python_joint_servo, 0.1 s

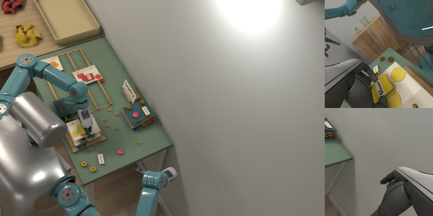R joints 120 93 -88 125 -103 75 -142, 468 -413 175, 0 0 -100, 100 -9 0, 72, tips 15 -12 123, 16 106 124, 6 44 74. L joints 100 42 -88 118 107 -60 -34, 402 62 75, -2 1 -100, 26 96 0, 23, tips 16 -20 107, 17 -72 108, 6 -44 63. Torso joints 173. Base. Camera -115 -720 1665, 47 33 -82, 70 -70 12
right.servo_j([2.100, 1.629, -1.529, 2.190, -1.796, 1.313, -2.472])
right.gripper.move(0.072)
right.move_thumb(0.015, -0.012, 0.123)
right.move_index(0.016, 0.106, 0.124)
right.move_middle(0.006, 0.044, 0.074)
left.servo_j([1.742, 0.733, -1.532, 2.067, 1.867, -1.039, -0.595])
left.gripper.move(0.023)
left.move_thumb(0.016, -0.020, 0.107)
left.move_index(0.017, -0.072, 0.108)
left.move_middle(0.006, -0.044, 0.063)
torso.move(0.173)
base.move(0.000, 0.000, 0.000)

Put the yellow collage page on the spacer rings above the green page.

right.gripper.move(0.071)
left.servo_j([1.734, 0.733, -1.536, 2.066, 1.858, -1.034, -0.598])
left.gripper.move(0.008)
left.move_thumb(0.017, -0.031, 0.103)
left.move_index(0.018, -0.062, 0.104)
